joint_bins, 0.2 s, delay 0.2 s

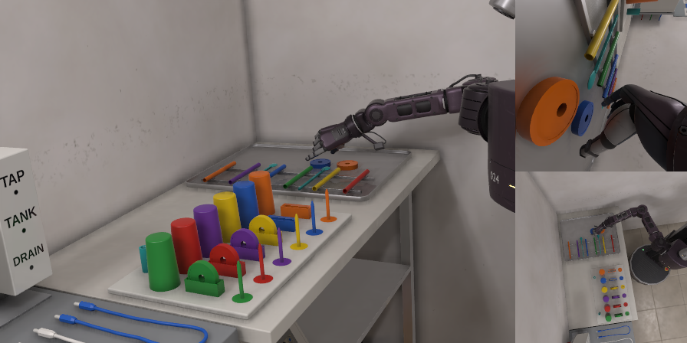R joints 100 124 -107 95 85 -21 -66, 277 -671 38, 26 -74 -62, 94 34 0, 50, tips 12 -3 105, 12 82 106, 5 37 62, -8 34 55, -17 33 50. Torso joints 524. Base. Camera 772 1078 555, -17 -94 -29, -98 20 -9

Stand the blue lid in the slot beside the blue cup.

129 128 124 127 128 131 127 146 128 131 128 128 125 128 128 128 128 128 128 128 128 128 128 128 128 128 128
